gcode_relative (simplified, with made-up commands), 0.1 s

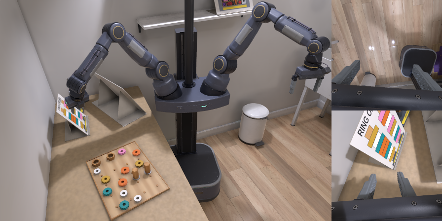R 248 -652 1035, -40 -30 -87, -60 80 0, 44. L 388 498 1120, 0 0 -100, 0 -100 0, 110. Base. Camera 1331 -228 1730, -82 4 -57, 8 100 -5

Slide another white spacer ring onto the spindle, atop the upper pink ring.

T1 G91 G1 X21.9 Y8.0 Z-0.8
T2 G91 G1 X-0.3 Y0.0 Z0.1
